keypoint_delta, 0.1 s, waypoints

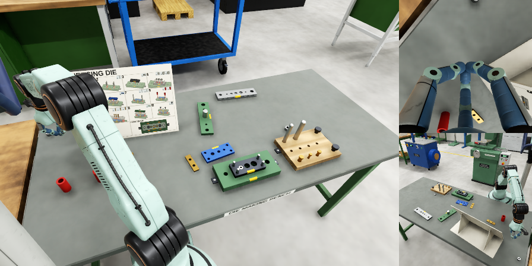R -541 664 618, -14 99 10, 78 5 63, 1, tips 0 -9 147, 7 4 147, -7 4 147. Base. Camera 759, 2 73 69, 100 -3 0

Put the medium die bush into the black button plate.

R450490530475498480525502520t500485500i514508500m486508500 B500500500
